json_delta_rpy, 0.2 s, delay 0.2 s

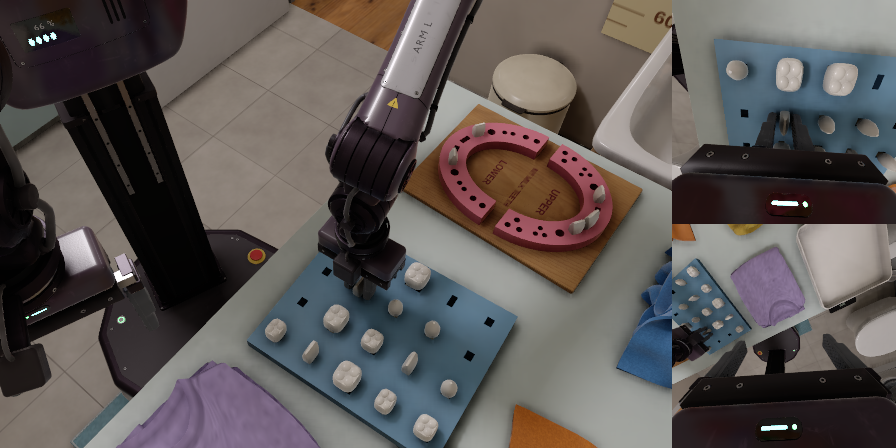R 487 -133 332, 1 1 -100, 1 -100 -1, 110. L 415 195 39, 0 0 -100, 90 45 0, 22. Base. Camera 788 -42 831, -50 27 -82, 49 87 -1

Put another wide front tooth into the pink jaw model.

{"left": {"position": {"x": 0.3, "y": 0.3, "z": 3.6}, "grip": 0.00}}
